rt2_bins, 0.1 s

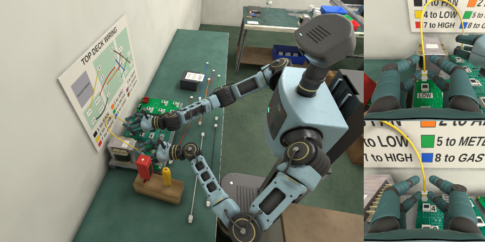R 741 42 123, 97 2 -26, 2 -100 0, 17, tips 19 -16 131, 19 17 131, -19 12 130, -19 -12 131. L 630 180 123, 97 -2 -25, -2 -100 0, 18, tips 19 17 131, 19 -17 131, -19 -12 130, -19 12 131. Base. Camera 379 620 822, 12 -67 -73, -98 -18 0

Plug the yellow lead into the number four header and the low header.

0 127 127 123 128 128 128 217 128 128 128 128 128 128 128 128 128 128 128 128 127 128 123 128 128 127 215 128 128 128 128 128 128 128 128 128 128 128 128 128 128 128
